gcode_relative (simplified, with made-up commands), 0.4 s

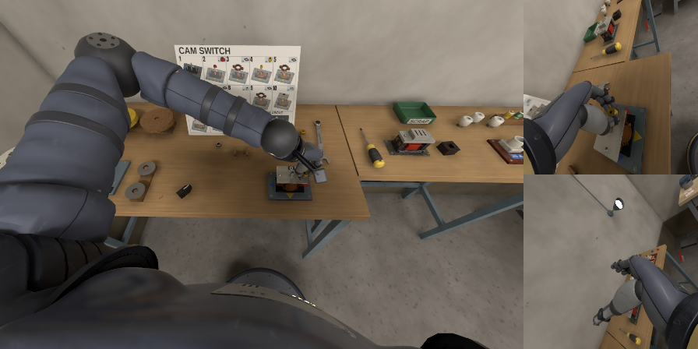R 358 -443 1328, 90 43 -4, 43 -90 0, 96, tips 15 -12 123, 21 106 124, 4 106 125, -13 107 122, -28 104 102. L 448 -30 941, 0 0 -100, -77 64 1, 11, tips 18 -36 123, 24 -61 124, 6 -63 124, -10 -40 59, -21 -40 54. Head 14 56. Camera 119 18 1395, 54 13 -83, 24 -97 0

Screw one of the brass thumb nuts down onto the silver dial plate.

T1 G91 G1 X-0.1 Y0.0 Z0.0
T2 G91 G1 X0.5 Y1.2 Z0.1 A0.1 B-0.3 C-27.7 S0.0
T2 M100 (thumb) -2.2 2.8 3.0
T2 M100 (index) 0.9 -2.2 1.2
T2 M100 (middle) 0.4 -0.6 0.5
T2 M100 (ring) 0.1 -0.6 -1.6
T2 M100 (little) -0.4 -0.9 -1.3
